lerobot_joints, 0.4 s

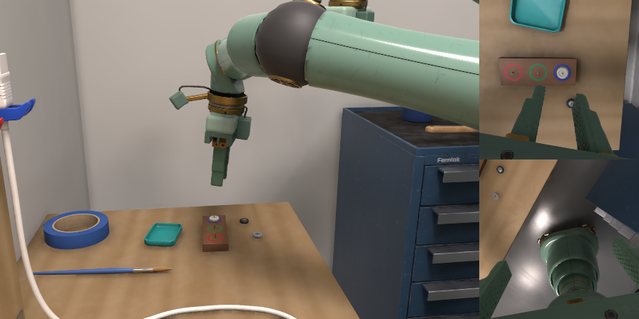R joints 134 11 -102 80 -93 111 -150, 486 -18 279, 0 0 -100, 0 -100 0, 110. L joints 114 18 -112 64 131 -93 101, 636 152 106, 10 5 -99, 49 -87 0, 31. Torso joints 267. Camera 105 782 387, 58 -76 -29, -79 -61 0
{"right_j1.pos": 134.4, "right_j2.pos": 10.8, "right_j3.pos": -101.9, "right_j4.pos": 80.5, "right_j5.pos": -92.8, "right_j6.pos": 111.4, "right_j7.pos": -149.8, "right_grip.pos": 100, "left_j1.pos": 114.0, "left_j2.pos": 17.9, "left_j3.pos": -112.4, "left_j4.pos": 64.4, "left_j5.pos": 131.0, "left_j6.pos": -92.6, "left_j7.pos": 100.5, "left_grip.pos": 28, "t1.pos": 267.4}

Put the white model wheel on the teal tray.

{"right_j1.pos": 134.4, "right_j2.pos": 10.8, "right_j3.pos": -101.9, "right_j4.pos": 80.5, "right_j5.pos": -92.7, "right_j6.pos": 111.4, "right_j7.pos": -149.8, "right_grip.pos": 100, "left_j1.pos": 110.7, "left_j2.pos": 15.5, "left_j3.pos": -112.8, "left_j4.pos": 61.4, "left_j5.pos": 127.7, "left_j6.pos": -89.4, "left_j7.pos": 101.4, "left_grip.pos": 28, "t1.pos": 267.5}
